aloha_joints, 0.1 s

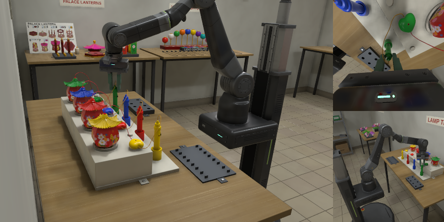R joints 6 39 70 -8 74 -63, 598 -149 133, -6 -12 -99, 86 -51 1, 22. Torso joints 365. Base. Camera 977 973 460, -46 -82 -34, -88 48 5
[0.103, 0.681, 1.218, -0.133, 1.290, -1.092, 0.20, 0.365, 0.000, 0.000, 0.000]

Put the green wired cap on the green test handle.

[0.149, 0.661, 1.230, -0.021, 1.240, -1.170, 0.18, 0.365, 0.000, 0.000, 0.000]
